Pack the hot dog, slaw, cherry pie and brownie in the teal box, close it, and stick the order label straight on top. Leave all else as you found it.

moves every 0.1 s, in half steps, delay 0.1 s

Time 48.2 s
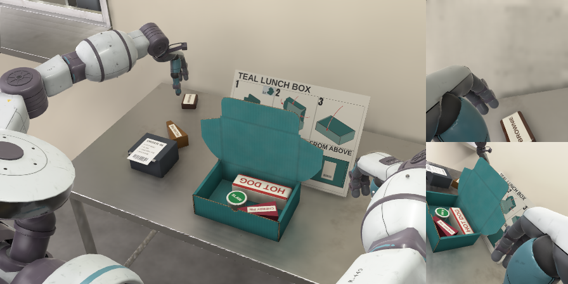C537 R572689443496599516476483596040t522528653i530588655m506588655e525622318 L459728643513599493487495401090t521497653i530387655m506387654e358675547

hold
hold
L503500499
hold
hold
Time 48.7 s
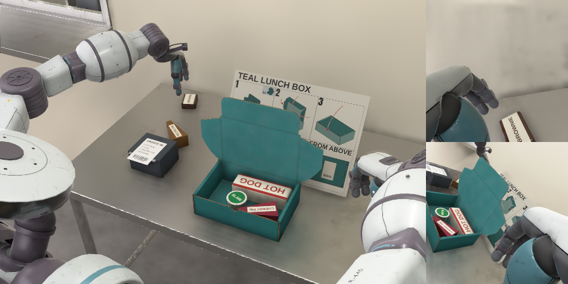C537 R572689443496599517476483596040t522528653i530588655m506588655e525622318 L459728643513599494487495401090t521497653i530387655m506387654e359675547

hold
L507514507
L516530515
L525552524
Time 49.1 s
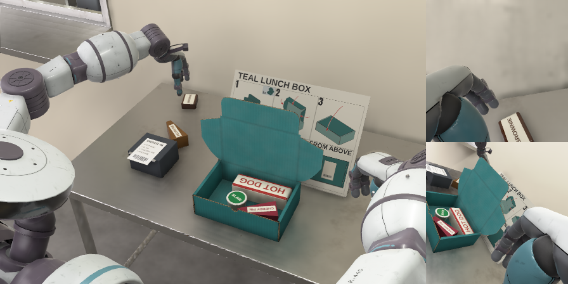C537 R572688443496599517476483596040t522528653i530588655m506588655e525622318 L461731644513599494487495401090t521497653i530387655m506387654e362677547

L527562528
L520568520e539532499
L510564511e519526500
L501554503
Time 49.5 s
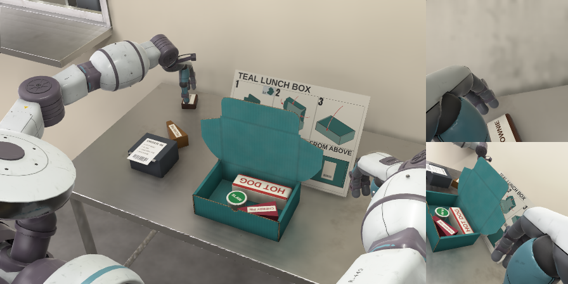C537 R573689443496599516476483596040t522528653i530588655m506588655e525622318 L465742648512599493487495401090t521497653i530387655m506387654e369682546

L500538500
L500520500
hold
hold
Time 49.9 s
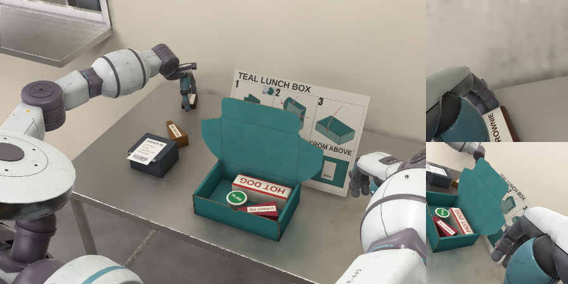C537 R572689443496599517476483596040t522528653i530588655m506588655e524623318 L465749648513599494487495401090t521497653i530387655m506387654e370686547

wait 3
L499502502
L497502501
hold
hold
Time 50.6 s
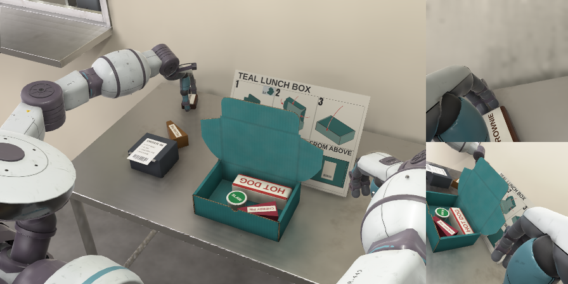C537 R572689443496599517476483596040t522528653i530588655m506588655e525623318 L465749648513599494487496401090t521497653i530387655m506387654e369686547

hold
Lt500495500i500504500m500504500
Lt500492500i500507500m500507500
Lt500489500i500510500m500510500
Lt500489500i500510500m500511500
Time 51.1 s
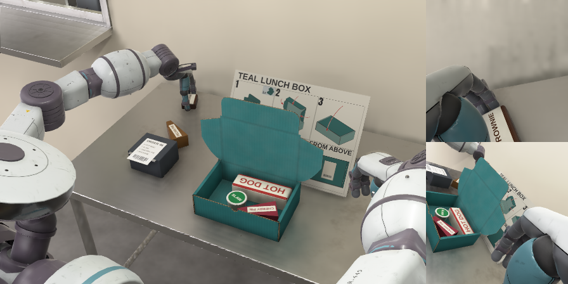C537 R572689443496599517476483596040t522528653i530588655m506588655e524623318 L465749648513599494487496401079t521491653i530392655m506392654e369686547

Lt500499500i500501500m500501500
Lt500496500i500503500m500501500
Lt500495500
Li500504500
Lt500495500i500504500m500502500
Li500505500m500503500
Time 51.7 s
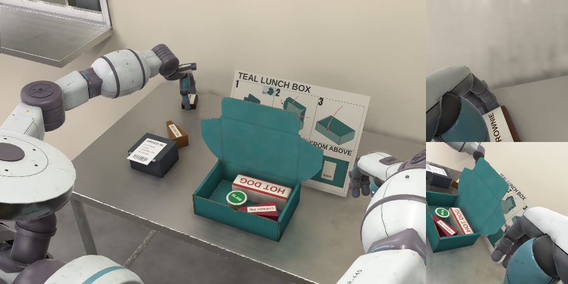C537 R572689443496599517476483596040t522528653i530588655m506588655e524623318 L465749648513599494487495401065t521484653i530399655m506399654e369686547

Lt500495500
hold
Lt501494500m500502500
L500490500
L500470500
L499444490i500505500m500502500
L495426471500502500500e462458499
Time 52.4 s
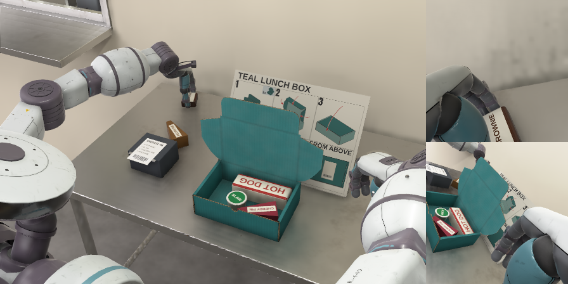C537 R572689443496599516476483596040t522528653i530588655m506588655e524623318 L465746648513599494487495401063t522483654i530400655m506399654e369685547

L487428439500504500500e434448502
L477448404500506500500t500494499m500502499e403452501
L472464379500508500500e388466499
L470472370497508501500e393470492
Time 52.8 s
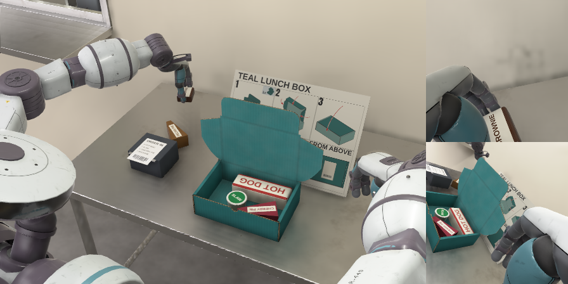C537 R573689443495598517476483596040t522528653i530588655m506588655e525623318 L462733633513599495485497401061t522482653i530401655m506400654e356676547

L471474369497508501500e407478492
L476468372497510501500e416478486
L477476368496510502500i500505499m500502500e432482487
L480476367496508502500e441478485
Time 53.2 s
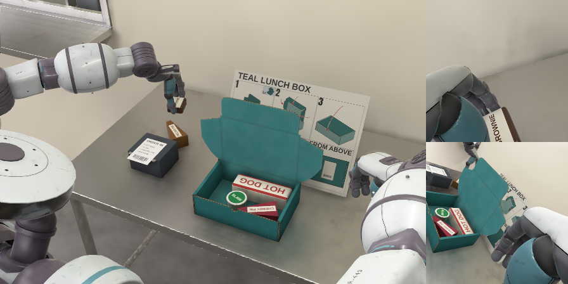C537 R572689443495599517476483596040t522528653i530588655m506588655e525623318 L456728607513599495479497402060t521481653i530401655m506400654e335671545

L484478368496508502500e449482486
L490482366e464484489
L495484365496506502500e477488492
L500488366496506502500e486484493
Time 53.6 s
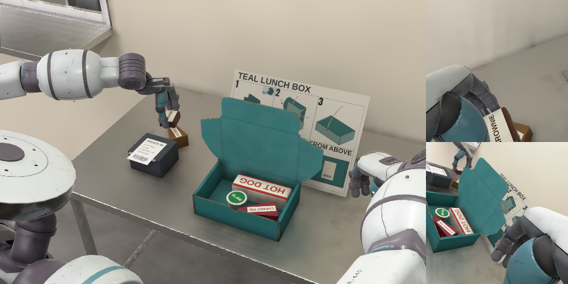C537 R572689443495599517476483596040t522528653i530588655m506588655e525623318 L453723579512599494475497403059t521481653i530402654m506401654e325667542

L505492365496506502500e498484496
L511494363e513478499
L521496366497504501500e529478503
L533498369499506502500e551478507
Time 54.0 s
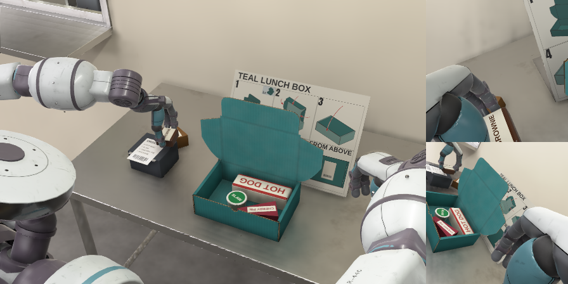C537 R572688443496599516476483596040t522528653i530588655m506588655e525623318 L455721548513599493472497404059t521481653i530403654m506401654e325663541

L551502375499508502500t501495500i500503500e576476509
L568504385498510503500e596476510
L587504400496512502500e614480508
L602506414497514501500t500496500e622482504
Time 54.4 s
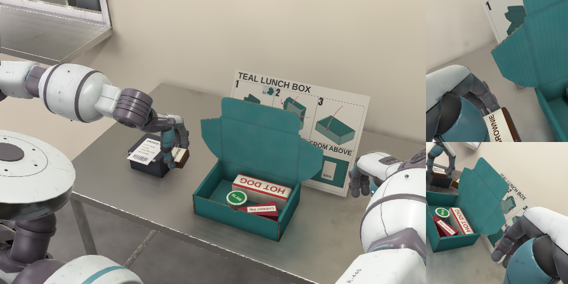C537 R572689443496599516476483596040t522528653i530588655m506588655e524623318 L465722527511599492467496406058t522481653i530402654m506401654e337659543

L604506432498514499500t500497500i500503500e615488499
L596506453500514500500i500502500e600496496
L577504469500512500500t500498500e577502496
L560502482498508499500e555502496
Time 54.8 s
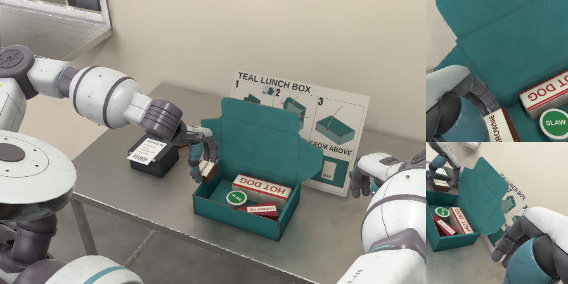C537 R573689443496599516476483596040t522528653i530588655m506588655e524623318 L485723514509599491458496410059t522481653i530402655m506401654e361656542

L537502488
L517500497499502497500
hold
Lt501497500
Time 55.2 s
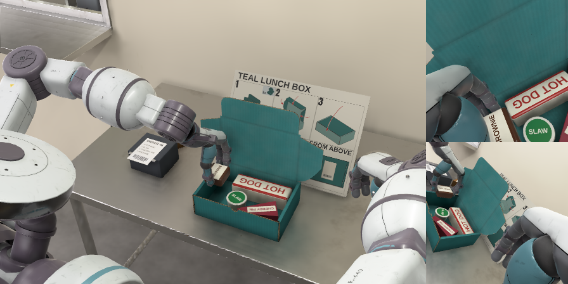C537 R572689443496599516476483596040t522528653i530588655m506588655e525623318 L492723512510599490455495411059t521482653i530402655m506401654e370657542

hold
hold
L499516497t500496500
L499532497
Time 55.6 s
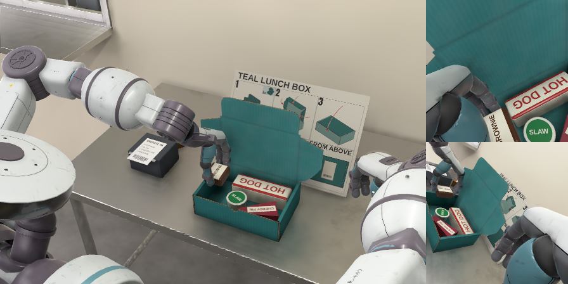C537 R572689443496599517476483596040t522528653i530588655m506588655e525623318 L492723512510599490455495411059t522482653i530402655m506401654e369657542

L498544499
L500546500e507522504
L500550500e507522504
L500552500e507522504
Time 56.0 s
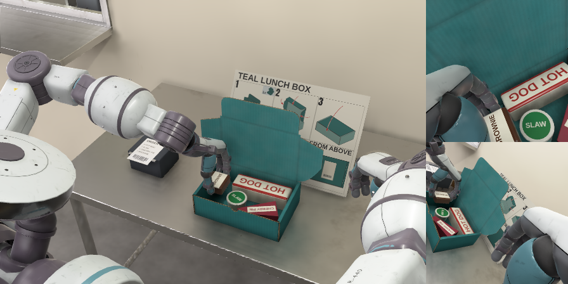C537 R572689443496599516476483596040t522528653i530588655m506588655e525623318 L492734512510599490455495411059t522481654i530402655m506401654e371662543

L500554500e506528506
L500556500m500501501e508530505
L500548500e508526503
L500538500t500497499m500501500e505522503
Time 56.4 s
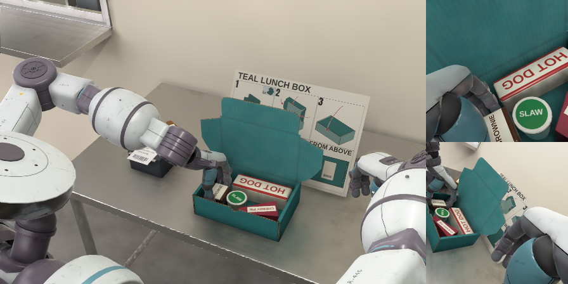C537 R572689443496599517476483596040t522528653i530588655m506588655e524623318 L492744512510599490455495411059t522481654i530402655m506401655e372667544

L500520500e504510501
Lt500498500i500502500
Lt500498500
Lt500497500
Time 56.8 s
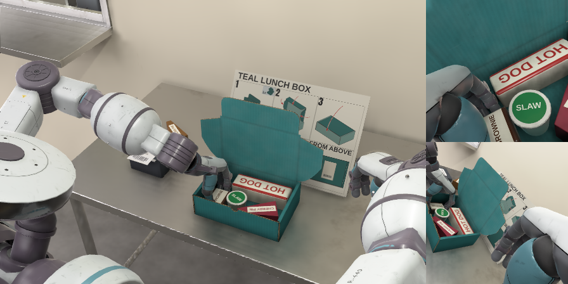C537 R572689443496599517476483596040t522528653i530588655m506588655e525623318 L492748512510599490455495411060t522482653i530402655m506402654e372669544

L500500500t500497500
Lt500499500i500501500
Lt500501500i500499500m500499500
hold
Lt500501500i500499500m500499500
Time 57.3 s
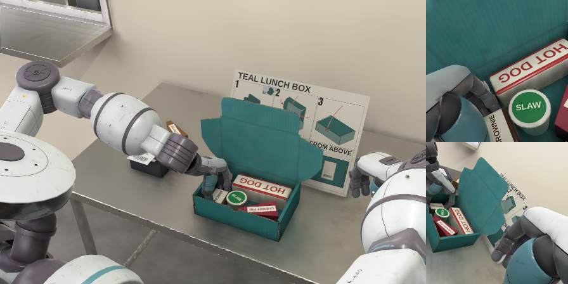C537 R572689443496599516476483596040t522528653i530588655m506588655e525623318 L492748512510599490455495411061t522483653i530401655m506401654e372669544

Lt500501500i500499500m500498500
Lt500503500i500497500m500496500
Lt500506500i500495500m500495500
Lt500507500
Lt500507500
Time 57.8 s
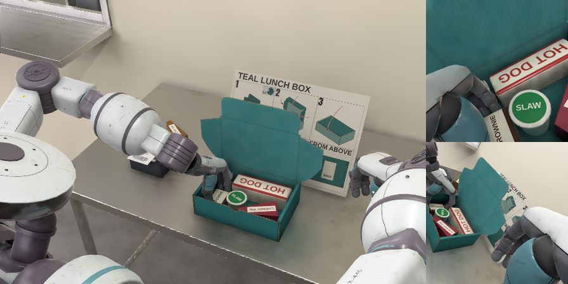C537 R572689443496599516476483596040t522528653i530588655m506588655e525623318 L492748512510599490455495411067t522485653i530398655m506397654e372669544

L498496499
L498480499t500504499
L500458500
L500434500t500502499
